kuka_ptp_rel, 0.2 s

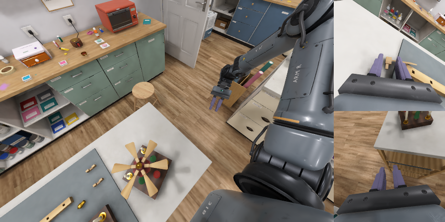R joints -34 136 -40 102 13 69 -156, 267 -482 168, -27 67 -69, 93 37 0, 23. L joints 18 70 -58 35 17 35 -70, 462 821 31, 88 8 -47, 23 -94 26, 36. Torso joints 443. Base. Camera 209 -47 720, 37 -35 -86, -69 -72 0

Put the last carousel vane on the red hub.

L: PTP_REL {A1 1.51, A2 -1.32, A3 -0.34, A4 -1.96, A5 -0.98, A6 0.83, A7 -1.02}
